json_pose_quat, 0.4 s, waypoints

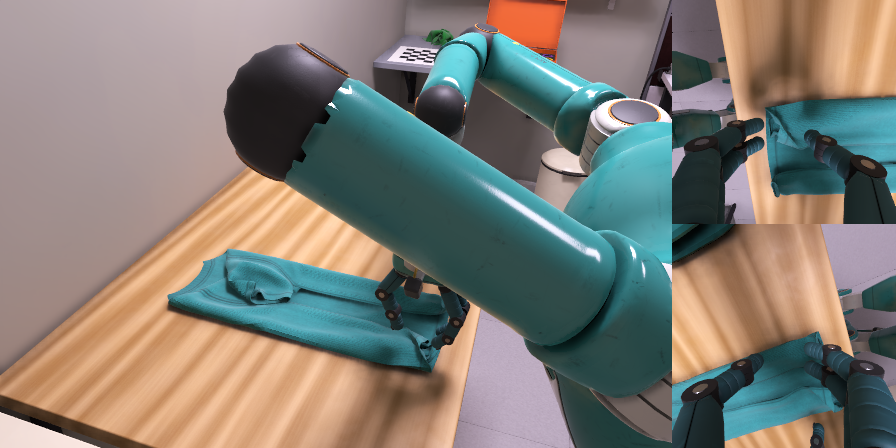R 349 -139 83, 1 0 -100, -95 30 -1, 44, tips 0 -31 146, 12 30 147, -12 30 146. L 313 14 63, 0 0 -100, 100 -6 0, 43, tips 0 31 146, 12 -30 147, -12 -29 147. Base. Camera 213 616 572, 30 -81 -50, -93 -36 2
{"right": {"position": [0.349, -0.139, 0.083], "rotation": [0.004, -0.593, 0.805, -0.003], "gripper": 0.044, "thumb": [0.000, -0.031, 0.146], "index": [0.012, 0.030, 0.147], "middle": [-0.012, 0.030, 0.146]}, "left": {"position": [0.313, 0.014, 0.063], "rotation": [0.002, 0.728, 0.686, -0.002], "gripper": 0.043, "thumb": [0.000, 0.031, 0.146], "index": [0.012, -0.030, 0.147], "middle": [-0.012, -0.029, 0.147]}, "base": [0.000, 0.000, 0.000]}

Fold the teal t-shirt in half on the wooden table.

{"right": {"position": [0.327, -0.112, 0.052], "rotation": [0.004, -0.720, 0.694, -0.004], "thumb": [0.000, -0.031, 0.145], "index": [0.012, 0.029, 0.146]}, "left": {"position": [0.320, 0.016, 0.051], "rotation": [0.004, 0.695, 0.719, 0.000], "gripper": 0.044, "middle": [-0.012, -0.030, 0.147]}}
